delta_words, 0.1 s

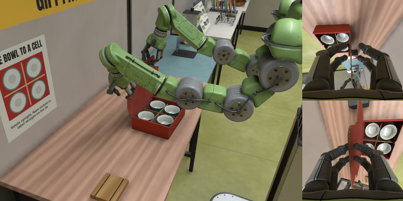R 7 514 1251, -29 95 14, 86 32 -40, 6, tips 19 -11 146, 18 10 147, -18 10 147, -18 -11 147. L -100 576 1041, 12 86 50, -90 -12 41, 26, tips 19 21 147, 18 -21 146, -18 -21 147, -18 21 147. Base. Camera 830, 1 51 86, 100 -3 0

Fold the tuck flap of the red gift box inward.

R right 8 down 4 near 4 tipaway 3 tipleft 7 close 5t500504500i500495500m500495500r500504500 L right 0 close 1t500500500i500501500m500500500r500500500 B500500500
